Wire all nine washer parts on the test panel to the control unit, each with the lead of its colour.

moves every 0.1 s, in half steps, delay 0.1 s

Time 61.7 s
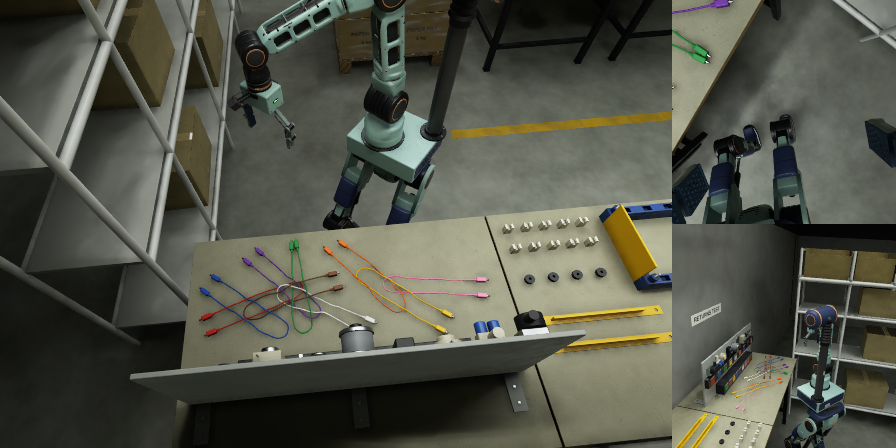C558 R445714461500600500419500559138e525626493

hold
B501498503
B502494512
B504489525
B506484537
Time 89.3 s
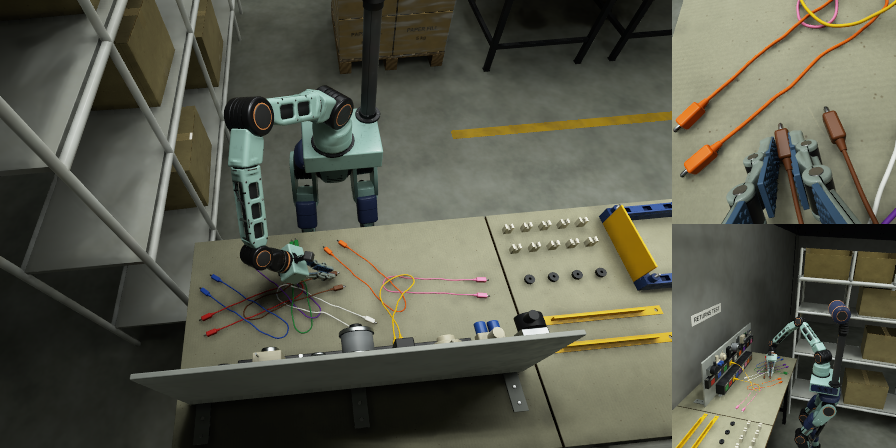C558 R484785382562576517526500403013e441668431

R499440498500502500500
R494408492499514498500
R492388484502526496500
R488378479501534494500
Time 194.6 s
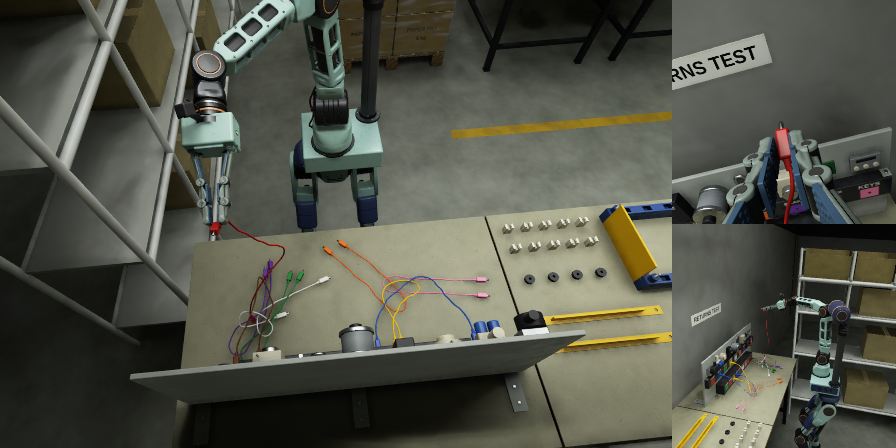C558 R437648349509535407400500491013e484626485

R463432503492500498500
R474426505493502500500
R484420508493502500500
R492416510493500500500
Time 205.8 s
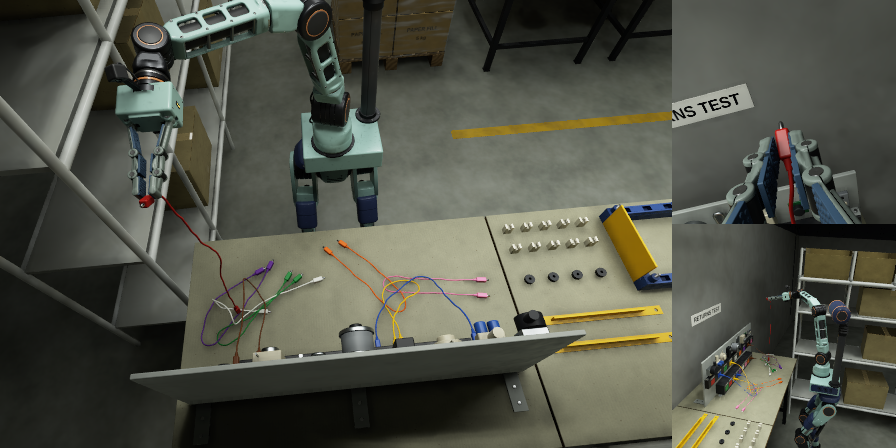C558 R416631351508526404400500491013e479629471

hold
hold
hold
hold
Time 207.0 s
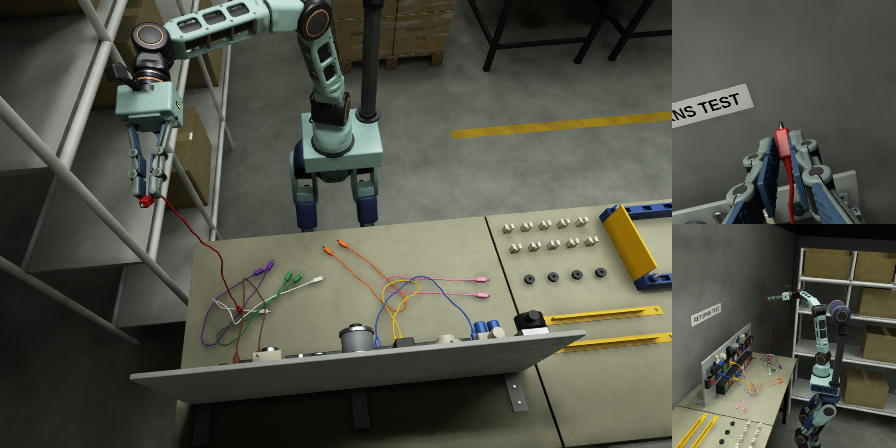C558 R416631351508526404400500491013e479629471

hold
R487486502
R473472503497500499500
R472462504
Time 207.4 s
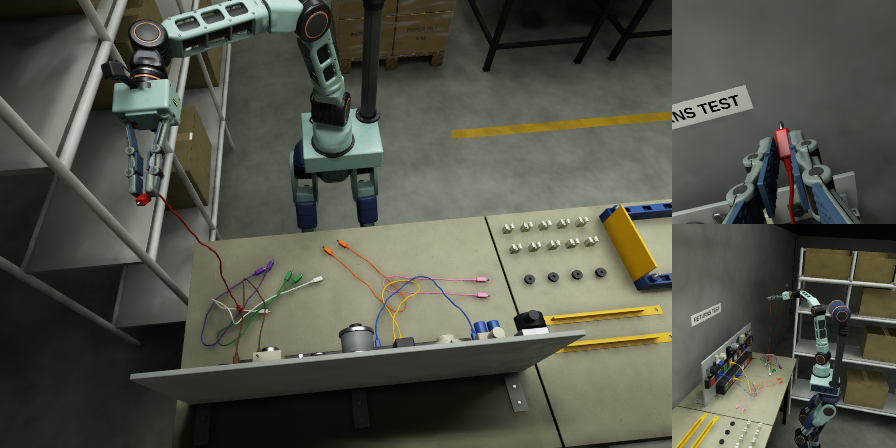C558 R414629351508526404400500491013e478629470

R481456503494500499500
R493446504494500499500
R501438504494500499500
R503430505493500500500
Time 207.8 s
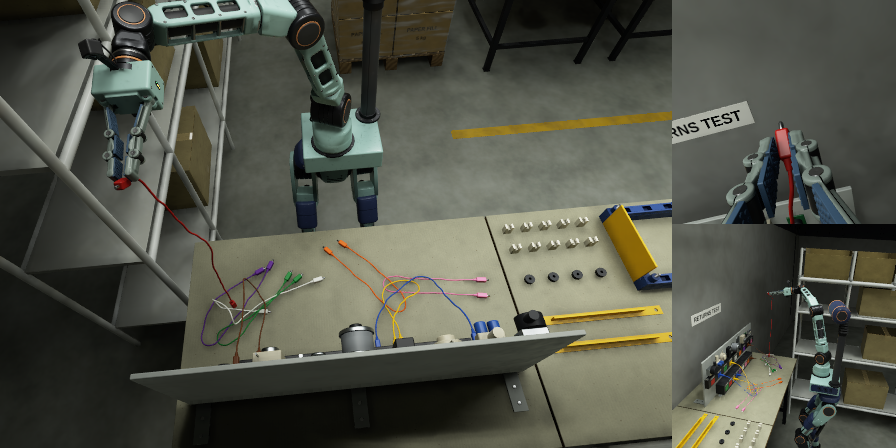C558 R411619352509523403400500491013e475631466

R506428506493500500500
R505432504493500500500
R504446502
R503468501
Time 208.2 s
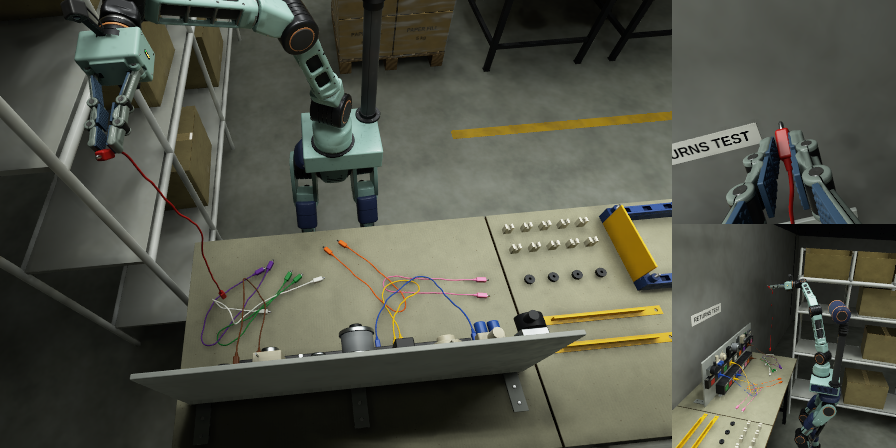C558 R412604353509519402400500491013e472632463

R500490500497500499500
hold
hold
hold
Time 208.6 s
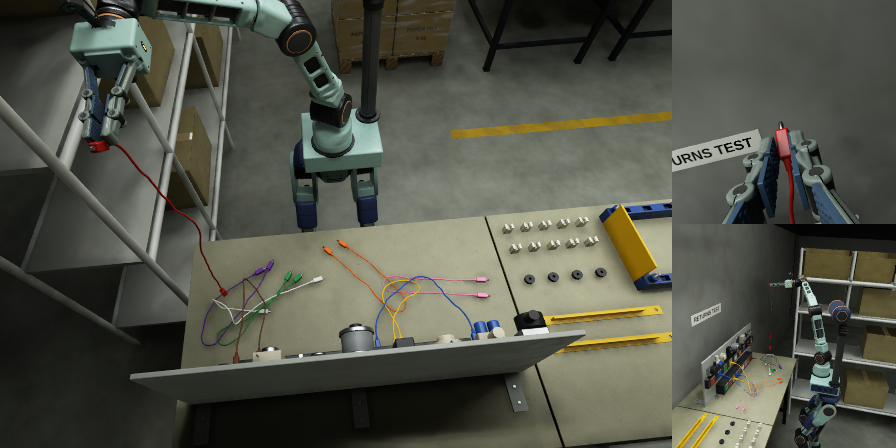C558 R412601353509517402400500491013e470633463

hold
hold
hold
hold
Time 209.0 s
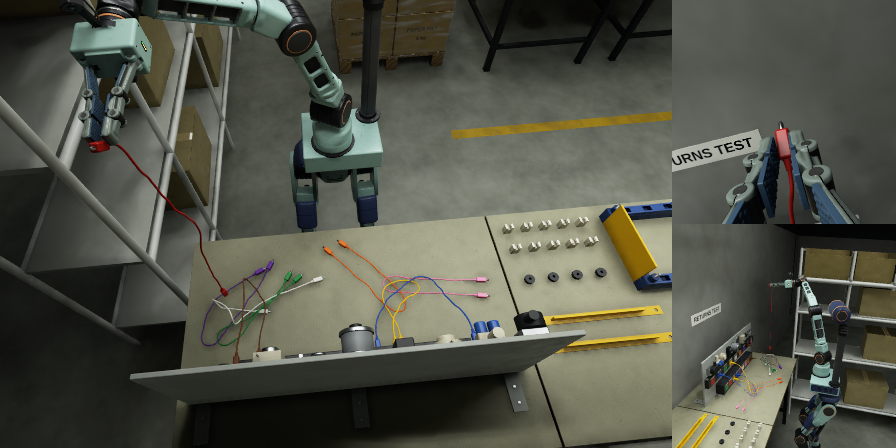C558 R412601353509517402400500491013e470633463

hold
R526500502
R555500504
R588500506508496502500
R605502507516492502500
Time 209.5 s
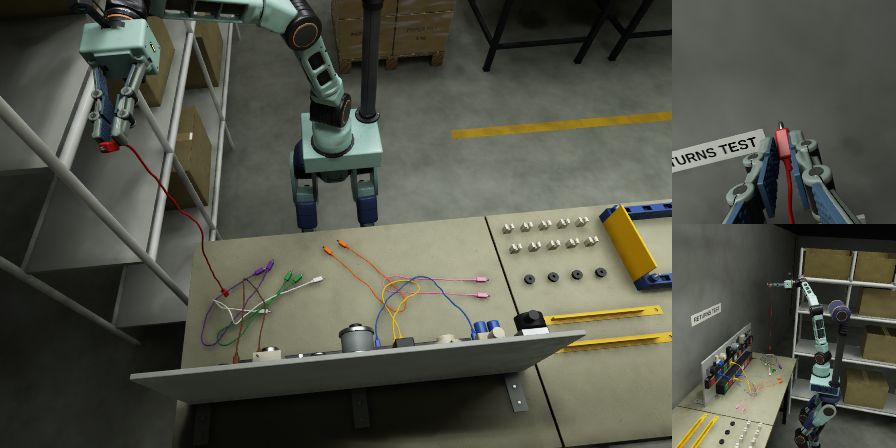C558 R417601353509517402400500491013e475630467

R611512505518488502500
R618522503519486504500
R611542498521484503500
R598562492521484503500
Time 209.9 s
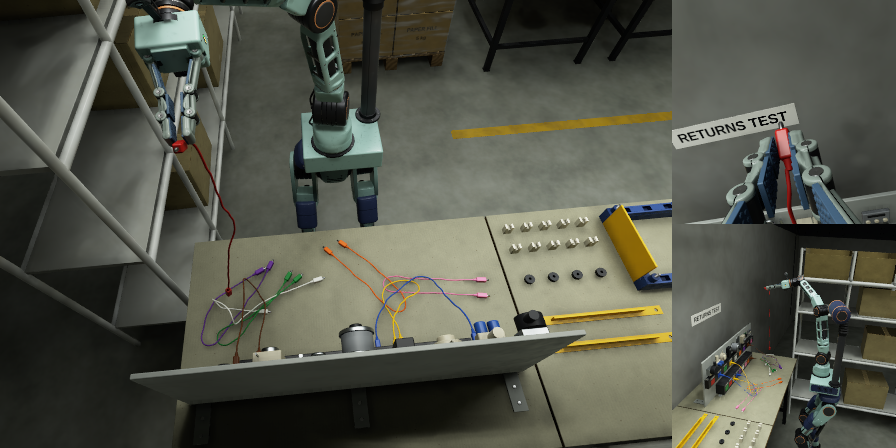C558 R442604354516529406401499483013e482627477

R582582486522484504500
R572594486523484506500
R569598485523486506500
R571600491523486506500
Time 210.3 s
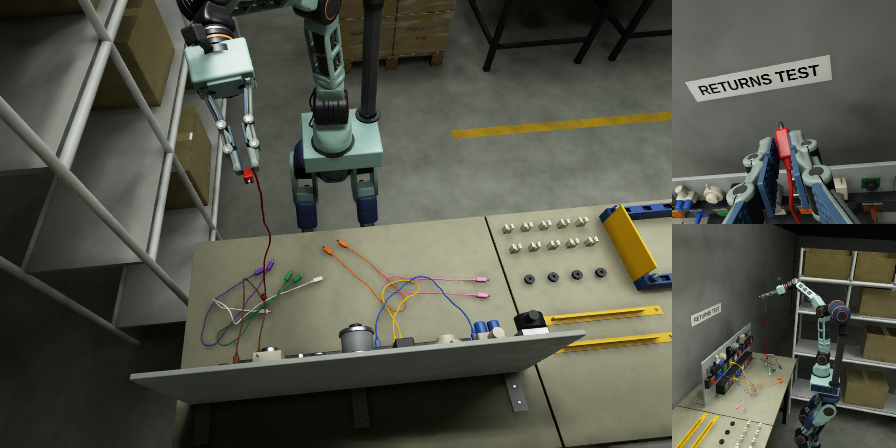C558 R461621352525544414404500472013e485627480

R575594501522486507500
R577592507520488508500
R580592509520490508500
R580590509520492508500
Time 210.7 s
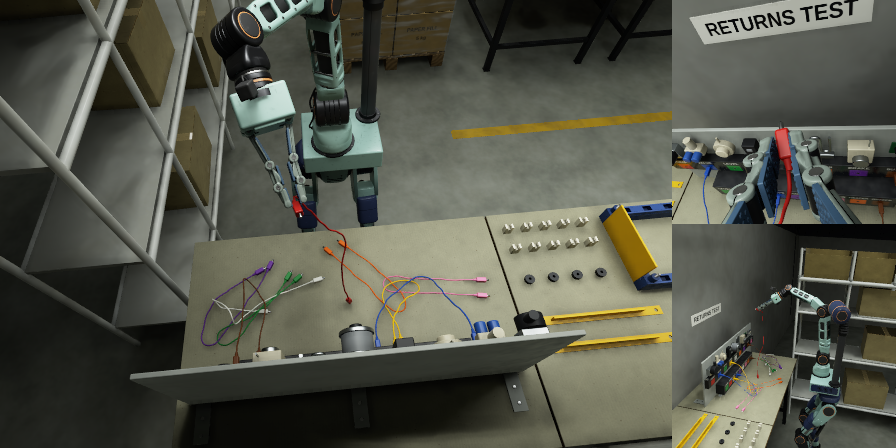C558 R478642351530559425407500463013e486627483

R580590509519494507500
R578590508516496506500
R578588508514498507500
R579588510513500506500
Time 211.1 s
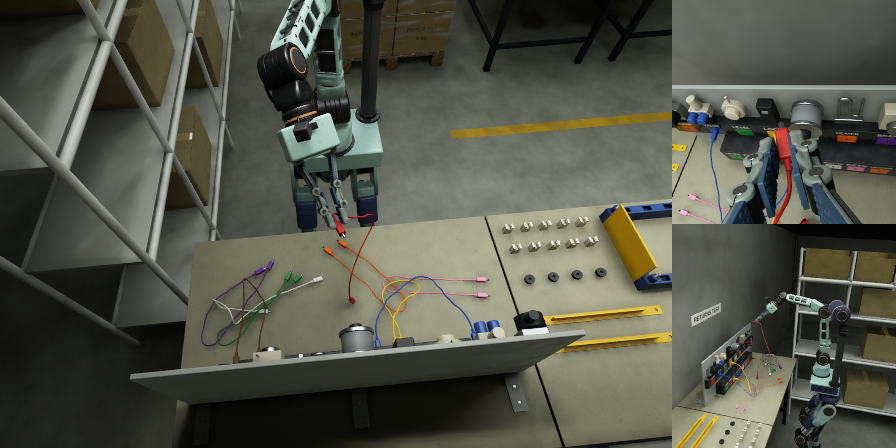C558 R495662353530570435409500458013e487626485

R579588510512502504500
R579590510509504503500
R580590509507506503500
R580588509507508503500
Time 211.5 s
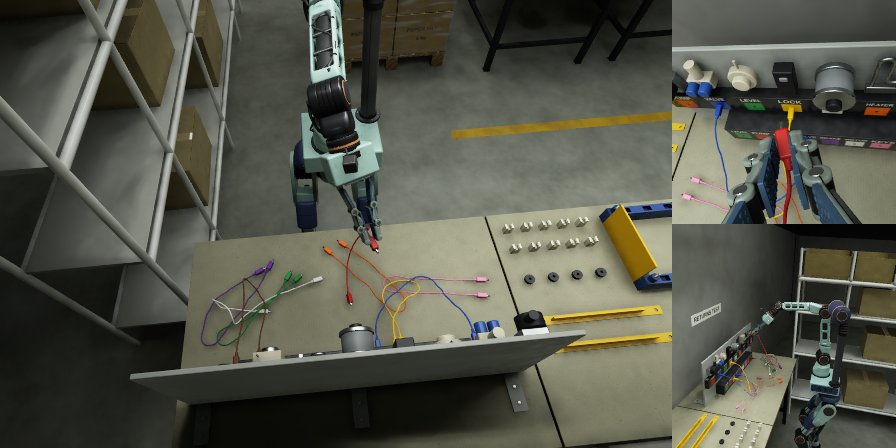C558 R513682355526576441408500460013e489626484

R578588508506512501500
R577590507504512502500
R578592508503512501500
R577592507502514499500
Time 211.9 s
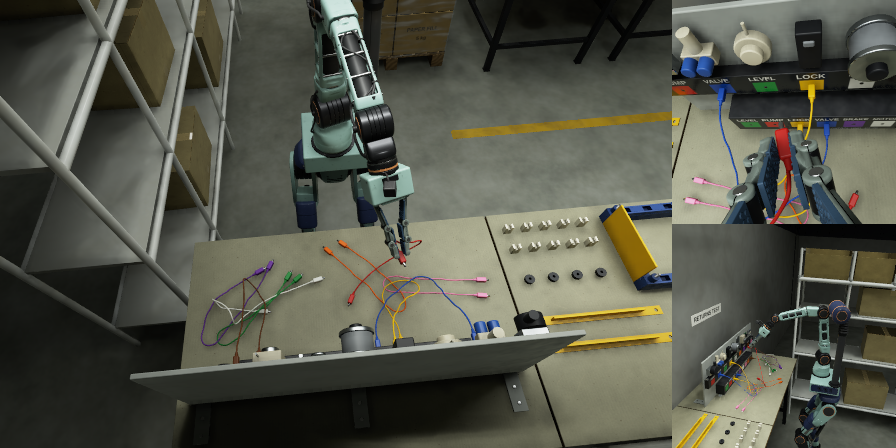C558 R530702357520579442406499467013e493627480

R572596507502516499500e548512461
R565598504500516500500e561516462
R554600502499514498500e567520463
R538602499499514498500e571524462
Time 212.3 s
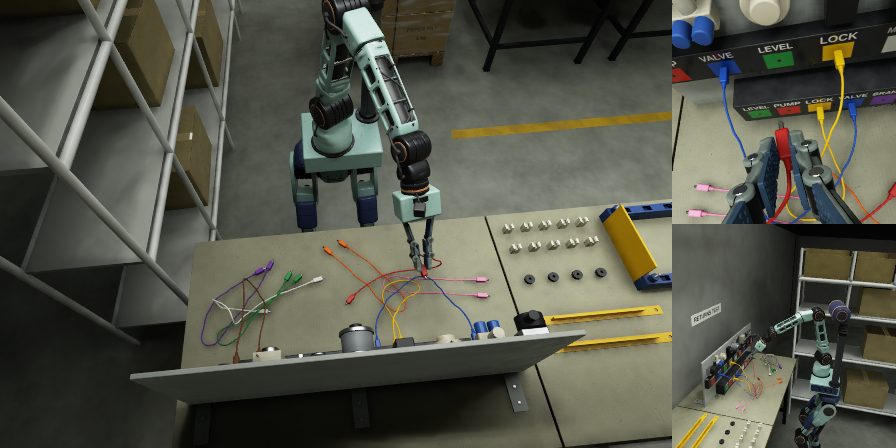C558 R546723358513580441403499477013e503629471

R514598488500512500500e570528461
R496590472499512498500
R491578446499510498500
R493562425500508500500
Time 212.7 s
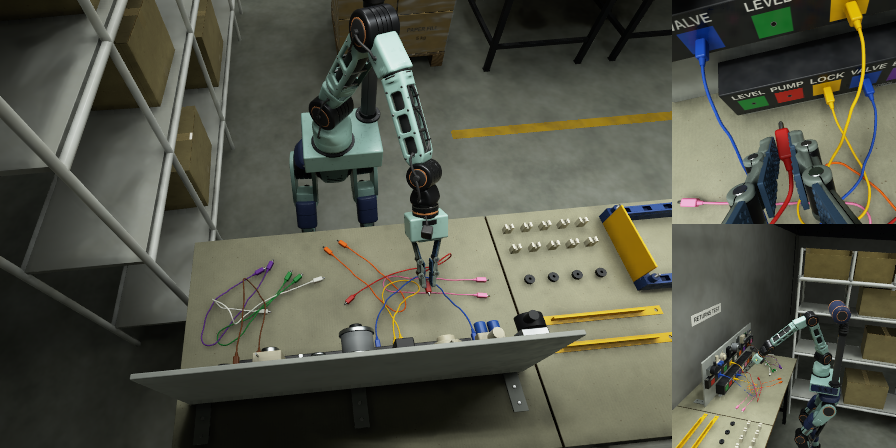C558 R551745355508579440401500487013e519636462

R499542426500506500500
R502524441
R502508470
hold
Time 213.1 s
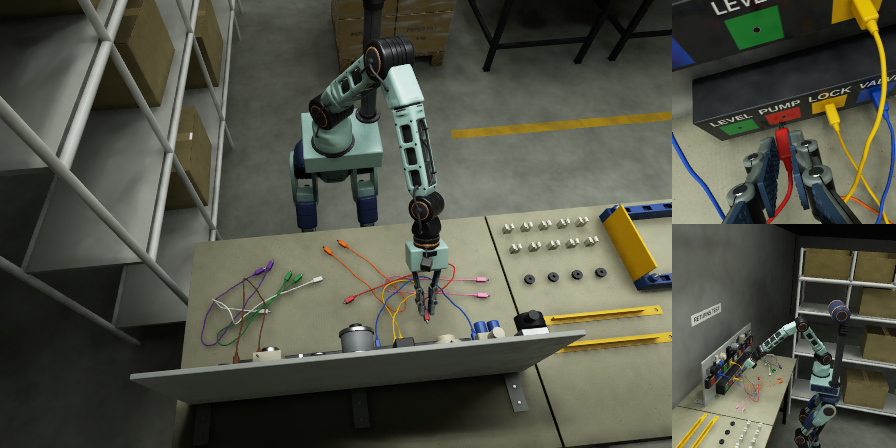C558 R551755341505579439400499491013e525645448

R500498500
R500498500
hold
hold
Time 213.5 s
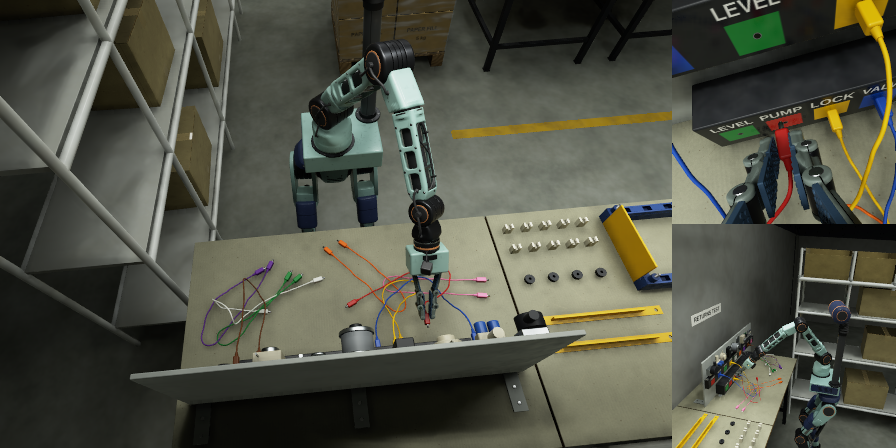C558 R551756339505579439400500491013e525646448

hold
R500498500
hold
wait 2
R501520487
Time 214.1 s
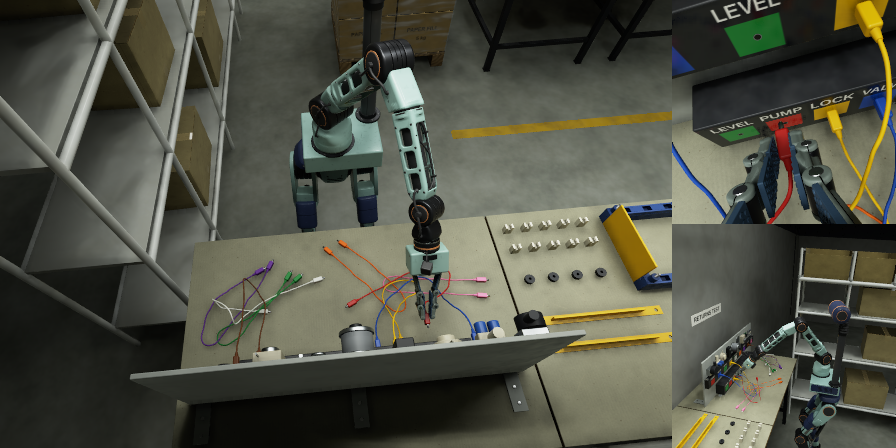C558 R551755339505579439400500491013e525645448

R502542477
R502552477
R501552487
R500552493
